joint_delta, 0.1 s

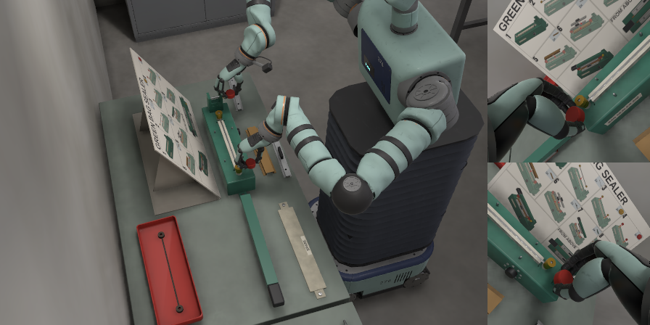R joints 117 67 -114 128 73 -67 118, 485 -166 142, 0 -1 -100, 100 0 0, 23, tips 13 21 104, 18 56 105, 3 57 105. L joints 76 49 -65 119 78 -108 118, 496 88 113, -1 0 -100, -100 0 1, 23, tips 13 -21 105, 18 -56 106, 4 -57 105. Torso joints 214. Base. Camera 744 1012 1245, -16 -63 -76, -96 27 -3

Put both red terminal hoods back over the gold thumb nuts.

R474446513416500526473485t501507499i500495499m500499499 L515473507442495517463485t500493499i500505499m500501499 B500500500
